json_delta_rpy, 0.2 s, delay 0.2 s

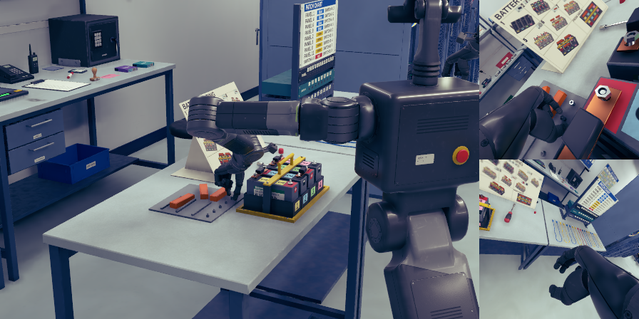R 369 -369 353, 1 0 -100, 99 17 1, 32, tips 15 24 124, 24 71 126, 6 70 125, -10 40 66, -22 39 60. L 483 341 25, 7 1 -100, -96 -28 -7, 10, tips 15 -29 124, 15 -64 125, 7 -44 75, -10 -40 66, -22 -39 59. Base. Camera -1399 940 792, 90 -30 -31, -31 -95 0

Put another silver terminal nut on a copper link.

{"left": {"grip": 0.03, "thumb": {"thumb_x": -0.2, "thumb_y": -5.1, "thumb_z": 0.0}, "index": {"index_x": 0.1, "index_y": 5.3, "index_z": 0.0}}}
